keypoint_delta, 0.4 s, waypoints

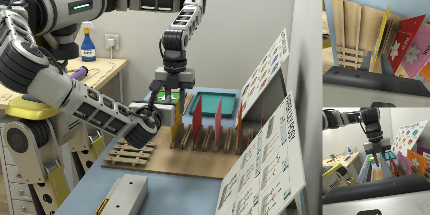R -5 401 1081, 23 0 97, 97 0 -23, 28. L 35 475 1204, 0 100 1, 97 0 -23, 28. Base. Camera 585, -1 36 93, 100 1 0

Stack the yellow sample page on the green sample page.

R500500500 L500500500477499506523499495 B500500500
